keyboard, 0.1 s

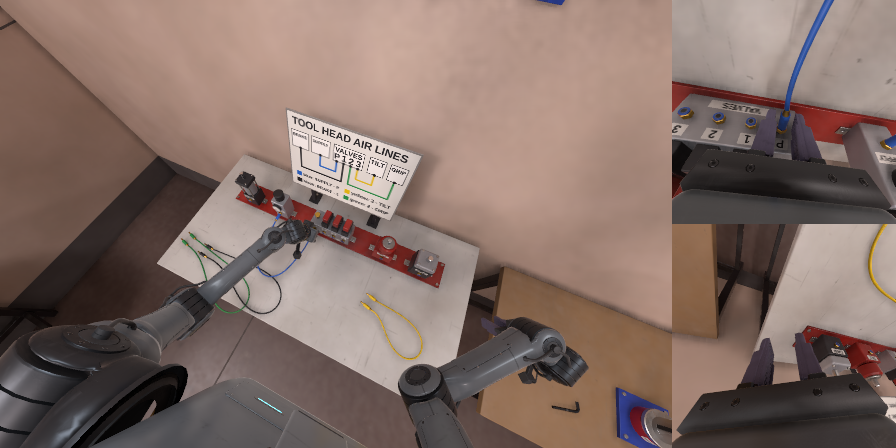R 498 783 1, -5 91 41, -99 0 -12, 32. L -102 887 354, 17 92 37, -91 0 42, 24. Base. Camera 949, 0 91 40, 100 0 0

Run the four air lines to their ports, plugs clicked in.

L> z2
